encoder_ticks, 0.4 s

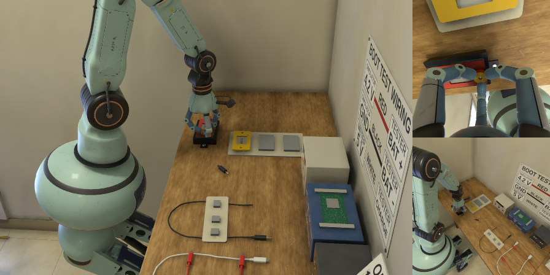R joints -25 -1 143 -10 28 167, 235 119 35, 1 1 -100, -69 -72 -1, 19, tips 0 -18 132, 15 7 132, -15 10 132. Torso joints 165. Camera 324 -1143 811, -6 85 -53, 100 4 -4
1762,2040,3670,1935,2364,3950,19,0,-18,132,15,7,132,-15,10,132,165

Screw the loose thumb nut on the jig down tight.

1763,2042,3671,1936,2362,3896,21,0,-20,132,17,8,132,-17,10,132,165
